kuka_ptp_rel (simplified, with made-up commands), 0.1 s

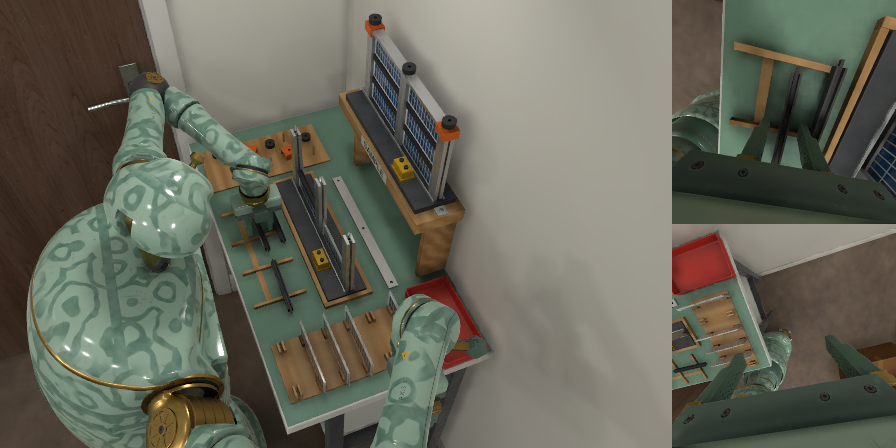R joints 141 54 -111 114 -102 112 -161, 438 -257 267, 1 0 -100, 0 -100 0, 110. L joints 83 84 -97 140 -139 92 123, 312 334 22, 0 3 -100, 100 4 0, 38. Torso joints 261. Base. Camera 176 -625 1259, 20 58 -79, 95 -32 1

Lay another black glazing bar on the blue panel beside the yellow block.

; hold
